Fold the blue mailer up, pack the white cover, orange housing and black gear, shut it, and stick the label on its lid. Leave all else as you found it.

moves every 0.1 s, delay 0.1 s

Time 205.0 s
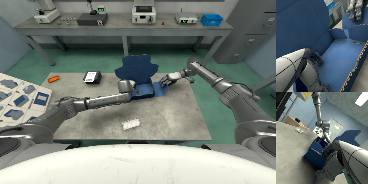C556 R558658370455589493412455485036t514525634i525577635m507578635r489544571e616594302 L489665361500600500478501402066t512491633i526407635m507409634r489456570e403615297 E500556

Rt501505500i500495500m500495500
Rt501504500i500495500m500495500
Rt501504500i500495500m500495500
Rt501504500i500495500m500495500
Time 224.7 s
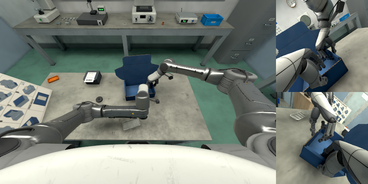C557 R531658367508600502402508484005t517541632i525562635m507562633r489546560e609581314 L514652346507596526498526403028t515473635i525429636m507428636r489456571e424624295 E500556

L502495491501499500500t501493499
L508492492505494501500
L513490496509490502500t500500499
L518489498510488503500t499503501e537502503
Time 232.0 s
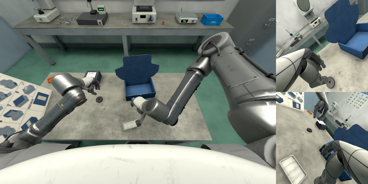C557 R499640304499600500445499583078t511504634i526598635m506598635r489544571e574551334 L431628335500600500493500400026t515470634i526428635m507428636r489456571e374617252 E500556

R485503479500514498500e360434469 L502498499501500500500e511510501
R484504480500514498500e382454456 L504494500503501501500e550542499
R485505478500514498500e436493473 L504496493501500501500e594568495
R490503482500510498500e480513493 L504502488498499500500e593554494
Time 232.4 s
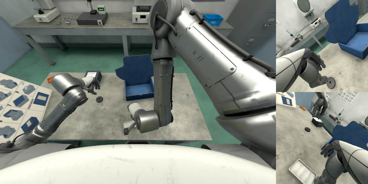C557 R493642296499600500462500593078t511504634i526598635m506598635r489544571e521525325 L432627336500600502492502400026t515470634i526428635m507428636r489456571e384624252 E500556

R498501491500505499500 L505504492e549524497
Le513505501
R498500499 L498500499
hold
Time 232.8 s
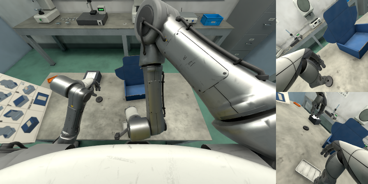C557 R489642291501600500472500596078t511504634i526598635m506598635r489544571e513529323 L431628333500600501493501400026t515470634i526428635m507428636r489456571e406639250 E500556

hold
hold
L503498499
L503498499
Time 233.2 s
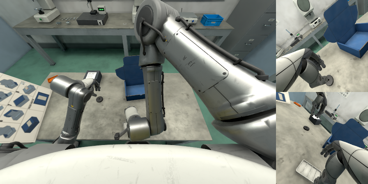C557 R489643292501600500471500596078t511504634i526598635m506598635r489544571e514529323 L432628333500600501493501400026t515470634i526428635m507428636r489456571e407639250 E500556

hold
hold
hold
hold
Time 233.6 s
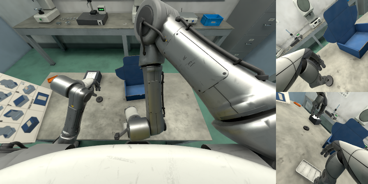C557 R489643291501600500471500596078t511504634i526598635m506598635r489544571e514529323 L432628333500600501493501400026t515470634i526428635m507428636r489456571e407639251 E500556

R502519498500499501500e514533511 L502499499
R503539497e527566518
R504542498e531568515
R503534499e529557508
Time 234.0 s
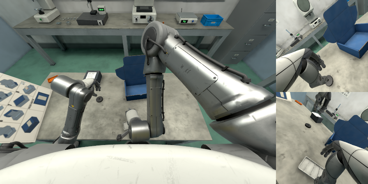C557 R490653291501600500471501596078t511504634i526598635m506598635r489544571e520542327 L432628333500600501493501400026t515470634i526428635m507428636r489456571e408639251 E500556

R501529498e525548503
R501526498e522539501
R501515499e513523499
R501505499
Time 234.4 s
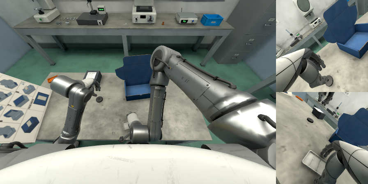C557 R490665291501600500471500596078t511504634i526598635m506598635r489544571e530564329 L432628333500600501493501400026t515470634i526428635m507428636r489456571e407639251 E500556

hold
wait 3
R501499498
R501498498
hold
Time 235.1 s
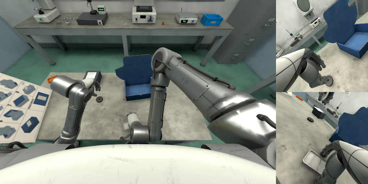C557 R490666291500600500470500596078t511504634i526598635m506598635r489544571e531566329 L432628333500600501493501400026t515470634i526428635m507428636r489456571e407639251 E500556

R501499499
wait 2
Rt501504500i500496500m500496500
Rt501505500i500495500m500495500
Rt501505500i500495500m500495500
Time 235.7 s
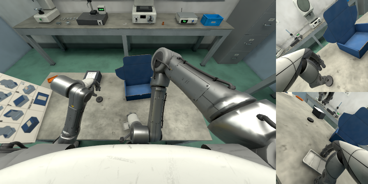C557 R490665291500600500470500596074t511506634i526596635m506596635r489544571e531566329 L432628333500600501493501400026t515470634i526428635m507428636r489456571e407639251 E500556

Rt501505500i500495500m500495500
Rt501505500i500495500m500495500
Rt501505500i500495500m500495500
Rt501505500i500495500m500495500
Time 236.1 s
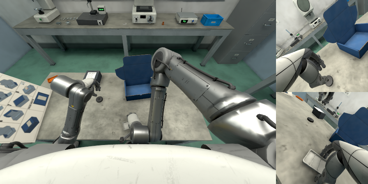C557 R490665291500600500470500596061t512512634i526589635m506589635r489544571e531566329 L432628333500600501493501400026t515470634i526428635m507428636r489456571e407639251 E500556

Rt501504500i500495500m500495500
Rt501504500i500495500m500495500
Rt500499500i500495500m500495500
Rt500503500i500499500m500499500
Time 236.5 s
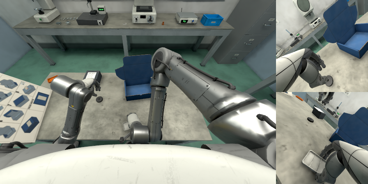C557 R490665291500600500470500596054t513515634i526584635m506584635r489544571e531566329 L432628333500600501493501400026t515470634i526428635m507428636r489456571e407639250 E500556

Rt500508500i500499500m500499500r500500498
Rt501514499i500497500m500498499r500500497
Rt501513499m500496499r500500497
Rt501512498i499493499m500493498r500500497
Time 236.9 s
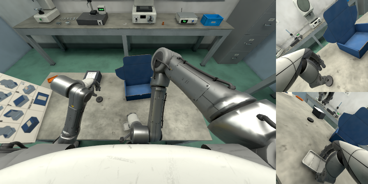C557 R490665291500600500470500596052t513517634i526585636m506585635r489544569e531566329 L432628333500600501493501400026t515470634i526428635m507428636r489456571e407639251 E500556

Rt501511499i499492499r500500497
R501496499t501511499r500500497e505501501
R501489499t501512499r500500497e514503503
R501477499t501513498i499494499m500494499r500501497e525503506
R501461499t501513498r500501497e535503507
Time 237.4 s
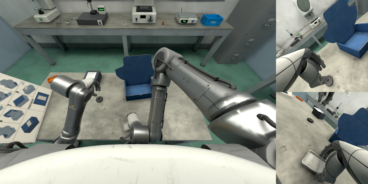C557 R490663291500600500471500596052t513516634i526584635m507584635r489544565e534566330 L432628333500600501493501400026t515470634i526428635m507428636r489456571e407639251 E500556

R503458502501499500500t501513498r500501497e538502507
R504468506501496500500t501512498r500501498e535497507
R505477510500494500500t501512498e530489506
R504479511500493501500t501512499r500502499e550515499
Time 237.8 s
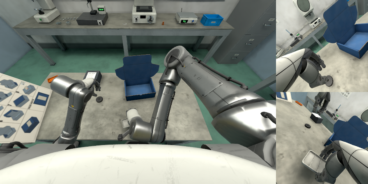C557 R490648292500600500468500595051t513516634i525584635m507584635r489545561e548567333 L432628333500600501493501400026t515470634i526428635m507428636r489456571e407639250 E500556

R507484517500490501500t501512499e570528493
R513491527501486500500t501512499e565500496
R514495532501482500500t501513498e553471499
R513497533500481501500t501513498e548460498 L500499499
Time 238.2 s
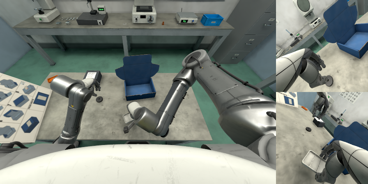C557 R493641300500600500454500589051t513516634i525584635m507584635r489547560e571570332 L432628333500600501493501400026t515470634i526428635m507428636r489456571e407639251 E500556

R513498533500482501500t501513498e544459496
R513498533500482501500t500512499
R513498532500482500500t500512499
R514497533500482500500t500512499
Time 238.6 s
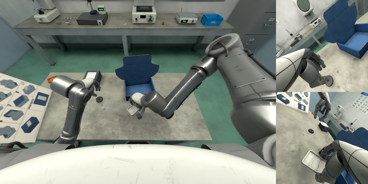C557 R498641315500600500431500573051t513516634i525584635m507584635r489547560e589553330 L432628333500600501493501400026t515470634i526428635m507428636r489456571e407639250 E500556

R513497533499482501500t500513498
R513498533499482501500t500513498e517473492
R513498533500482500500t500513498
R513498533500481500500t500512499i500494500
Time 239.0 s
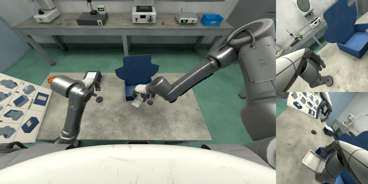C557 R503640329500600500414500551051t513516634i525584635m507584635r489547560e598541327 L432627333500600501493501400026t515470634i526428635m507428636r489456571e407639251 E500556

R513497533500482500500t500512499
R513498533499482500500t500512498
R513497533499482500500t500513498
R512497533500482500500t500513498
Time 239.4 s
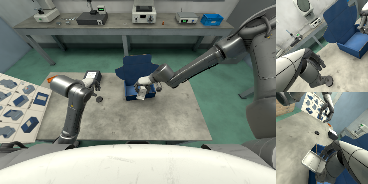C557 R509639343500600500403500526051t513516634i526584636m507584635r489547560e599533326 L432627333500600501493501400026t515470634i526428635m507428636r489456571e407639251 E500556

R512498533500482500500t500512499
R512497532500483500500t500512499e486500506
R509498522500488500500t500512499e490504505
Rt500513499e494503503
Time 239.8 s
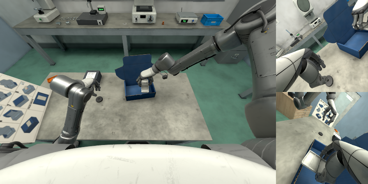C557 R514639358499600500400499499051t513516634i526584636m507584635r489547560e594530327 L432627332500600501493501400026t515470634i526428635m507428636r489456571e407639250 E500556

R501499500t500513498
Rt500513498
Rt500513498
R499513503t500512499
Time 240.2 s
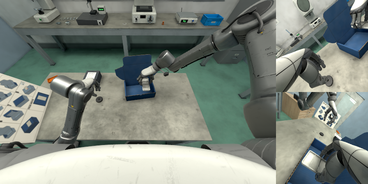C557 R515639360499600500400499494051t513516634i526584636m507584635r489547560e593530328 L432628332500600501493501400026t515470634i526428635m507428636r489456571e407639250 E500556

R498531509t500512499
R498537510t500512499
R499532506t500513498
R500526502501500500500t500513498
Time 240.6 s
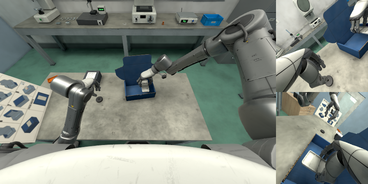C557 R514649363500600499400500495051t513516634i526584636m507584635r489547560e590540330 L432628332500600501493500400026t515470634i526428635m507428636r489456571e407639250 E500556

R500522499t500513498
R500520499t500512498
R500520499t500512498
R500514499t500512499
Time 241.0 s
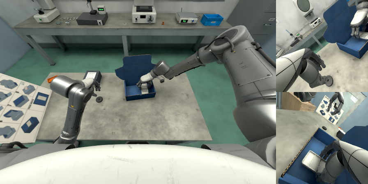C557 R514660364500600500400500494051t513516634i526584636m507584635r489547560e588550331 L432628332500600501493501400026t515470634i526428635m507428636r489456571e407639250 E500556

Rt500513499
Rt500513499
Rt500513498
Rt500511498m500495499
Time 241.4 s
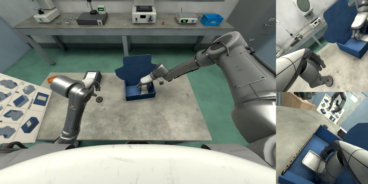C557 R514664364500600500400500494051t513516634i526584636m507584635r489547560e588553330 L432628332500600501493501400026t515470634i526428635m507428636r489456571e407639250 E500556

Rt500505500i500498500m500498500
Rt500500501i500501500m500501500
Rt500499500
Ri500501500m500501500
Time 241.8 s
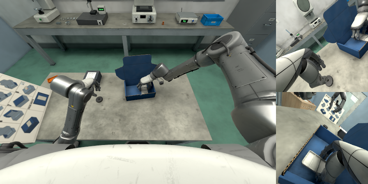C557 R514664364500600500400500495053t513515634i526584636m507585635r489547560e588553330 L432628332500600500493500400026t515470634i526428635m507428636r489456571e407639250 E500556

Rt500499500i500501500m500501500
Rt500498500i500502500m500502500
Rt499495500i500506500m500505500r500499502
Rt499494500i500508500m500507500r500498505
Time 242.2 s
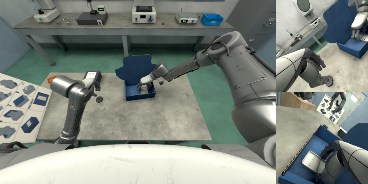C557 R514664364500600500400500495056t512514634i526586636m507586635r489547560e588553330 L432628332500600501493501400026t515470634i526428635m507428636r489456571e407639250 E500556

Rr500499506
Rt500498500r500499506
Rr500499505
Rr500498504
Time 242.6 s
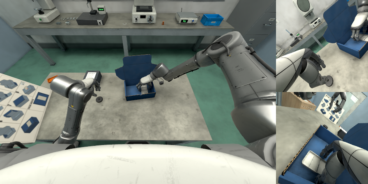C557 R514664364500600500400500495069t512508634i526594636m507593635r489545566e588553330 L432628332500600501493501400026t515470634i526428635m507428636r489456571e407639250 E500556

Rr500499503
hold
R501491499
R501479499
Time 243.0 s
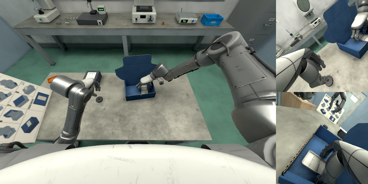C557 R514664364500600500400500495069t512508634i526594636m507593635r489544571e588553330 L432628332500600501493501400026t515470634i526428635m507428636r489456571e407639250 E500556

R501466497
R501457494
R505455489500501500500
R510458484499504500500
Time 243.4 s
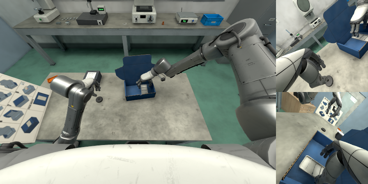C557 R514651363499600501400500495069t512508634i526594636m507593635r489544571e591541330 L432628332500600500493500400026t515470634i526428635m507428636r489456571e407639250 E500556

R519468478499508500500
R528480472499512500500
R533488467499514500500
R534490466500515500500
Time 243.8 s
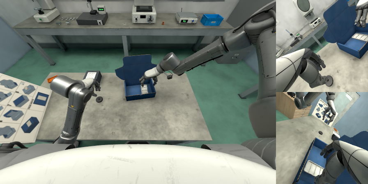C557 R522637355500600500400500506069t512508634i526594636m507593635r489544571e602528323 L432628332500600500493501400026t515470634i526428635m507428636r489456571e407639250 E500556

R534491466500515500500
R534492467499515500500
R533492467499515500500
R533491467500515500500
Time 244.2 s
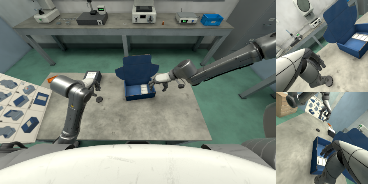C557 R537633341500600500404500529069t512508634i526594636m507593635r489544571e621525310 L432628333500600501493501400026t515470634i526428635m507428636r489456571e407639250 E500556

R523494476500511500500
R509497489
hold
hold
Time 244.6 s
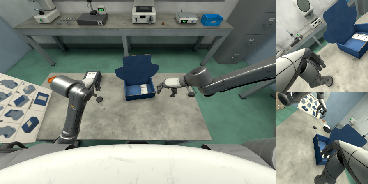C556 R546631331499600501410499544069t512508634i526594636m507593635r489544571e632525298 L432627333500600501493501400026t515470634i526428635m507428636r489456571e406639251 E500556

hold
R500499499
B500502500
B500511500
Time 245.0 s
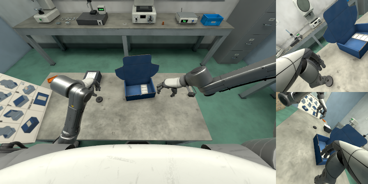C557 R546631331500600500410500543069t512508634i526594636m507593635r489544571e632525298 L432628333500600500493500400026t515470634i526428635m507428636r489456571e407639250 E500556

B500525500
B500539500
B500550500
B500556500
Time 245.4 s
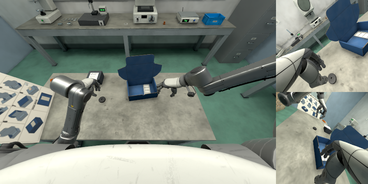C557 R545631331499600500410499543069t512508634i526594636m507593635r489544571e626524299 L430627333499600501493500400026t515470634i526428635m507428636r489456571e401639250 E500556

B500557500
B500552500
B500543499
B500530500
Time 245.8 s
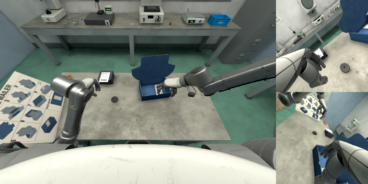C557 R547631331500600500410500543069t512508634i526594636m507593635r489544571e633524298 L432628333500600501493501400026t515470634i526428635m507428636r489456571e408639251 E500556

B500514500
hold
hold
hold
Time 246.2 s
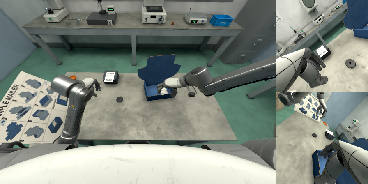C557 R547631331500600500410500543069t512508634i526594636m507593635r489544571e634524298 L433628333500600501493501400026t515470634i526428635m507428636r489456571e408639251 E500556

hold
hold
hold
hold
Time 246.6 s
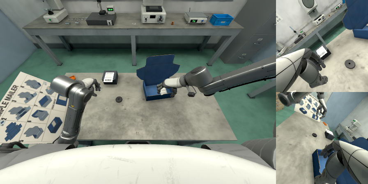C557 R546631331500600500410500543069t512508634i526594636m507593635r489544571e632524298 L432628333500600501493501400026t515470634i526428635m507428636r489456571e407639250 E500556

hold
L483502511500496500500t500503500i499497500m500497500
L464505524500493500500t499506500i499494500m500494500
L455506529500492500500t499509500i500491500m500491500
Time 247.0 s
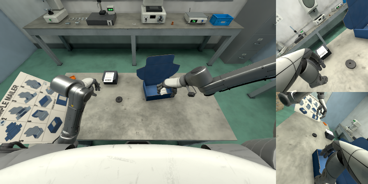C557 R546631331500600500410500543069t512508634i526594636m507593635r489544571e632524298 L431628333500600501494501400026t515470634i526428635m507428636r489456571e406638251 E500556

L455505528500491500500t498511500i500490500m500490500
L456505528501491500500t498511500i500489500m500489500
L457505528501491501500t498511500i500489500m500489500
L457505527501491501500t498511500i500489500m500489500
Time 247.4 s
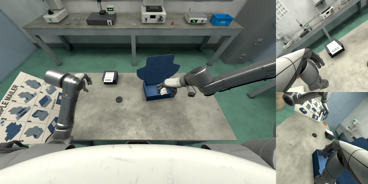C557 R546631331500600500410500543069t512508634i526594636m507593635r489544571e632525298 L411631347501600500508500400051t513483634i525416635m507416636r489456571e400635255 E500556

L457505528501491501500t498510500i500490500m500490500
L456506528501491501500i500494500
L457505528501491501500
L457505528501491501500
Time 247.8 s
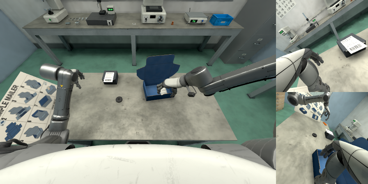C557 R546631331500600500410500543069t512508634i526594636m507593635r489544571e632524298 L394633358501600499519499402074t511494634i526404635m507404636r489456571e396631262 E500556

L457505528501491501500
L457504528501490501500
L457505528501491501500
L457505528501491501500
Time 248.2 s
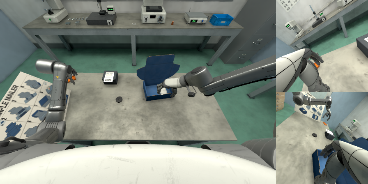C557 R546631331500600500410500543069t512508634i526594636m507593635r489544571e632524298 L374636372501600499533499406077t511496634i526403635m507402636r489456571e392625271 E500556

L457504528501491501500
L457504528501491501500
L457504528501491502500
L458505528502491502500
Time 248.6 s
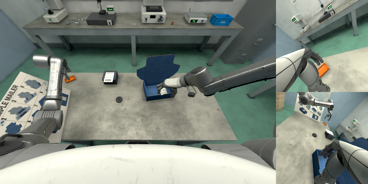C557 R546631331500600500410500543069t512508634i526594636m507593635r489544571e632524298 L358638383501600499544498410077t511496634i526403635m507402636r489456571e389616283 E500556

L460504526502491501500
L475502515501494501500
L491499504
L500498499
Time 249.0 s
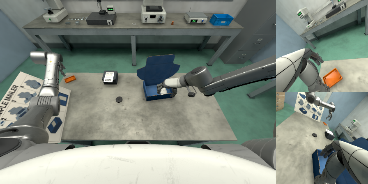C557 R546631331500600500410500543069t512508634i526594636m507593635r489544571e632524297 L340641395502600499555498417077t511496634i526403635m507402636r489456571e388604295 E500556

hold
hold
hold
L500500500
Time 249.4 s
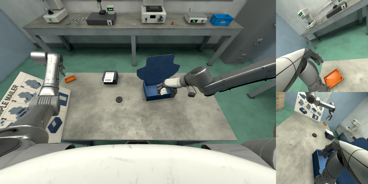C557 R546631331500600500410500543069t512508634i526594636m507593635r489544571e632524298 L339641396500600500555500417077t511496634i526403635m507402636r489456571e388604295 E500556

L499499499
hold
hold
hold
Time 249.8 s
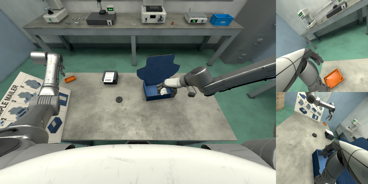C557 R546631331500600500410500543069t512508634i526594636m507593635r489544571e632524297 L339641395500600500555500417077t511496634i526403635m507402636r489456571e388604295 E500556

L497521500500499501500
L495542501500498501500
L496544500
L497535500
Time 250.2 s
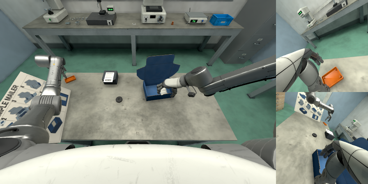C557 R546631331500600500410500543069t512508634i526594636m507593635r489544571e632524298 L338650396500600499556500417077t511496634i526403635m507402636r489456571e390605296 E500556

L499531499
L501526498
L501515498
hold
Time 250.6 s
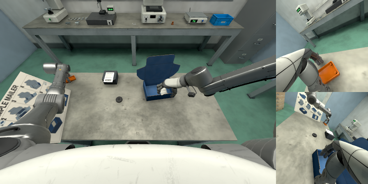C557 R546631331500600500410500543069t512508634i526594636m507593635r489544571e632524297 L337665396500600499557500418077t511496634i526403635m507402636r489456571e393605298 E500556

hold
hold
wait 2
L501498498
hold
